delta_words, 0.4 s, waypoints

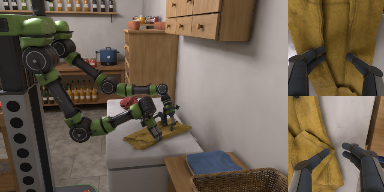R 76 588 1011, 39 92 5, 44 -14 -89, 30, tips 0 -24 146, 12 23 147, -12 23 147. L 163 613 1197, 2 100 3, 49 1 -87, 50, tips 0 34 145, 12 -33 146, -12 -33 146. Base. Camera 1484, 0 32 95, 100 -1 0

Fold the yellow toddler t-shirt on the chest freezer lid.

R left 9 up 21 away 24 tipaway 3 tipleft 1t500500500i500500500m500501500 L right 1 away 1 open 1t500501500i500500500m500500501 B500500500
